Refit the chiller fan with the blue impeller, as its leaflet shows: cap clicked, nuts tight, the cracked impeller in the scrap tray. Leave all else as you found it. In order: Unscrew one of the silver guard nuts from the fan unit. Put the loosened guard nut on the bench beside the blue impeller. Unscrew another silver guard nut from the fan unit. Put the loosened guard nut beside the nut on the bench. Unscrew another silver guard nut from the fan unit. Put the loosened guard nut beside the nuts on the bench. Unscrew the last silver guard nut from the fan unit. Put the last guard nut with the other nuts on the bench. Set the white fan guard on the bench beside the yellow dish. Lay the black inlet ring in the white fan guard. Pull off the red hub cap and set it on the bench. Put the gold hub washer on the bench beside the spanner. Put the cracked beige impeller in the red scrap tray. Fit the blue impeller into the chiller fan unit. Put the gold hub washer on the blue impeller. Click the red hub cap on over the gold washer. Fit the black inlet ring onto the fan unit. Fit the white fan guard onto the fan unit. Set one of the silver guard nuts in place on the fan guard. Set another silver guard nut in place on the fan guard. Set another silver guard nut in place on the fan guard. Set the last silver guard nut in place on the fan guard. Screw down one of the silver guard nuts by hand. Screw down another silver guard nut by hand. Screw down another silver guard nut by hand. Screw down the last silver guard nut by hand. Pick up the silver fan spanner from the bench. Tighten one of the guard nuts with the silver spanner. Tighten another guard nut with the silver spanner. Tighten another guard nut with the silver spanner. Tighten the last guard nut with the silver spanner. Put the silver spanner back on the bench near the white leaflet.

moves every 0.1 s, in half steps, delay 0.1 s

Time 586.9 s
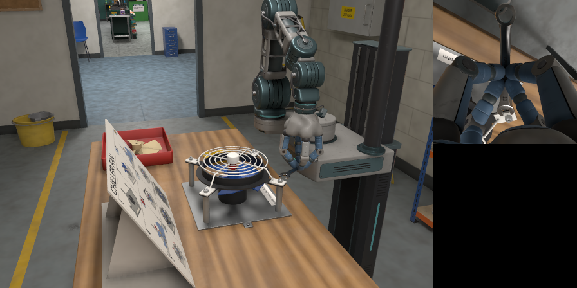C522 R558623502500600500497500400007t500487655i514500655m500513656r486500656e547522564

hold
hold
R499500493500506500500
R496500487500510500500
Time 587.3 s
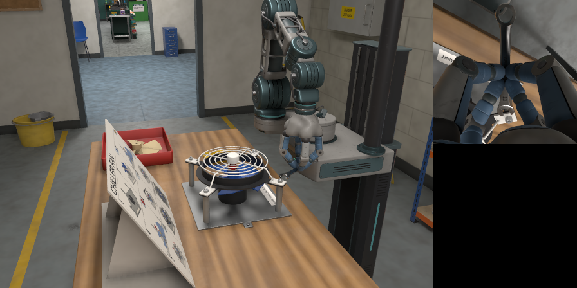C522 R558623503500600500496500400007t500487655i514500655m500513656r486500656e547522564

R493500487500508500500
R494498489
R492498489
R490500487
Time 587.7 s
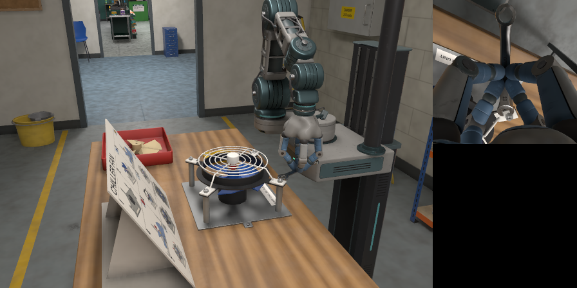C522 R557623500500600500491500400007t500487655i514500655m500513656r486500656e547523562

R492500483500506500500
R495500477499514501500
R503502480500522500500
R509500483500528500500
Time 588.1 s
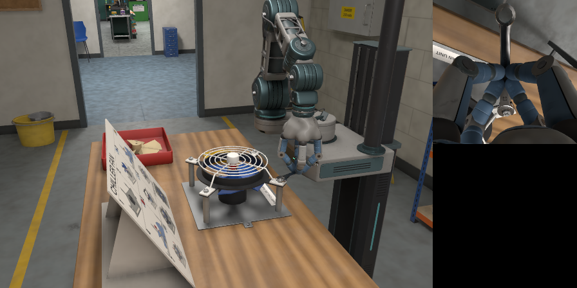C522 R556623496500600500485500401007t500487655i514500655m500513656r486500656e547523558

R506500489500520500500
hold
hold
hold
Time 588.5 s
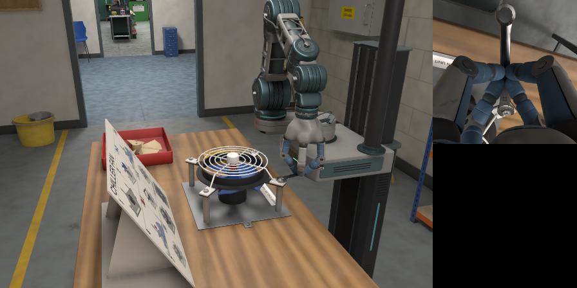C522 R558623494500600501474500403007t500487655i514500655m500513656r486500656e548523556

R507500479499534499500e506510486
R514500455497568500500
R510500442499584501500
R503500438500586500500
